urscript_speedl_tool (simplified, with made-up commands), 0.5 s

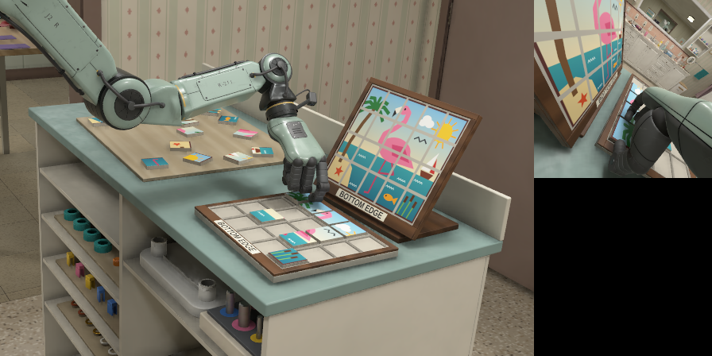R 112 589 1484, 1 100 0, 49 -1 -87, 27, tips 22 25 129, 23 87 131, 8 54 76, -14 52 68. Base. Camera 611, 2 35 94, 100 -7 0

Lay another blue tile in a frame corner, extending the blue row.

speedl(in_tool([0.000, 0.000, 0.000, 0.00, 0.00, 0.00]), a=5)
rq_move(188)
set_thumb([-0.001, -0.021, 0.005])
set_index([-0.002, 0.022, 0.006])
set_middle([0.000, 0.000, 0.000])
set_ring([0.000, 0.000, 0.000])
set_base([0.000, 0.000, 0.000])
